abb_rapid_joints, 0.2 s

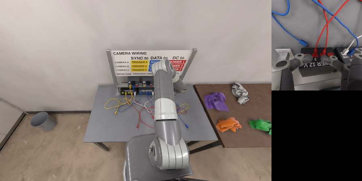R joints 6 71 -38 96 -59 -59 1, 634 -284 74, 47 13 -87, 5 98 17, 23, tips 0 -24 158, 30 120 161, 0 22 160, -30 125 157. Torso joints 926. Base. Camera 15 147 989, 61 -9 -79, -14 -99 0
MoveAbsJ [6.2,70.9,-38.3,95.9,-58.6,-58.8,1.1], vmax, fine, tool0;
g_MoveTo 22.8;
Set_thumb [0.0,-24.4,157.8];
Set_index [30.3,120.4,160.9];
Set_middle [0.0,21.7,159.9];
Set_ring [-30.3,125.0,156.5];
Set_torso [926.3];
Set_base [0.0,0.0,0.0];

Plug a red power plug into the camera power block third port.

MoveAbsJ [2.9,70.4,-40.4,97.5,-58.8,-55.9,-1.4], vmax, fine, tool0;
g_MoveTo 24.0;
Set_thumb [0.0,-24.7,157.9];
Set_index [30.3,125.4,156.9];
Set_middle [0.0,22.4,159.9];
Set_ring [-30.3,124.8,156.8];
